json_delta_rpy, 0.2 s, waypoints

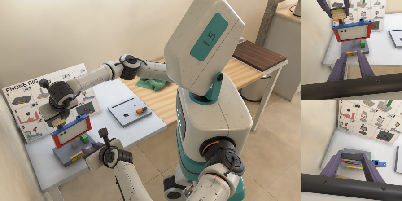R 638 -76 268, 35 -40 -85, -76 -65 0, 57. L 499 38 216, 54 -64 -55, -76 -65 1, 33. Base. Camera 293 639 954, -4 -77 -64, -100 5 0

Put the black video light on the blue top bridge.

{"right": {"position": {"x": 0.3, "y": -0.3, "z": -13.3}, "rotation": {"roll": -0.5, "pitch": 0.0, "yaw": 0.4}, "grip": 0.37}, "left": {"position": {"x": 0.4, "y": -0.3, "z": -0.1}, "rotation": {"roll": -0.2, "pitch": 0.3, "yaw": -0.1}}, "base": {"forward": 0.0, "left": -0.1, "turn_left": 0.0}}
